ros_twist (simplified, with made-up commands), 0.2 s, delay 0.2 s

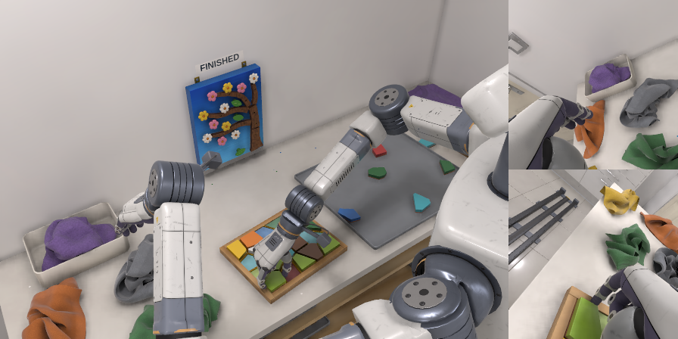R 480 37 34, 0 -1 -100, 34 94 -1, 33, tips 16 14 124, 15 78 125, 7 45 63, -10 43 56, -22 41 51. L 565 284 358, 0 0 -100, -100 0 0, 96, tips 15 12 123, 21 -106 124, 4 -106 125, -12 -107 122, -28 -104 102. Base. Camera 13 650 1028, 49 -59 -63, -79 -61 -5

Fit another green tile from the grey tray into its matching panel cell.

right_twist: {linear: {x: 0.000, y: 0.000, z: 0.000}, angular: {x: 0.00, y: 0.00, z: 0.00}}
right_gripper: {position: 0.040}
right_thumb: {thumb_x: 0.000, thumb_y: 0.000, thumb_z: 0.000}
right_index: {index_x: -0.001, index_y: 0.008, index_z: 0.001}
right_middle: {middle_x: 0.000, middle_y: 0.002, middle_z: 0.006}
right_ring: {ring_x: 0.002, ring_y: 0.002, ring_z: 0.008}
right_little: {little_x: 0.000, little_y: 0.000, little_z: 0.000}
left_twist: {linear: {x: 0.000, y: 0.000, z: 0.000}, angular: {x: 0.00, y: 0.00, z: 0.00}}
left_gripper: {position: 0.096}
left_thumb: {thumb_x: 0.000, thumb_y: 0.000, thumb_z: 0.000}
left_index: {index_x: 0.000, index_y: 0.000, index_z: 0.000}
left_middle: {middle_x: 0.000, middle_y: 0.000, middle_z: 0.000}
left_ring: {ring_x: 0.000, ring_y: 0.000, ring_z: 0.000}
left_little: {little_x: 0.000, little_y: 0.000, little_z: 0.000}
cmd_vel: {linear: {x: 0.000, y: 0.000}, angular: {z: 0.00}}
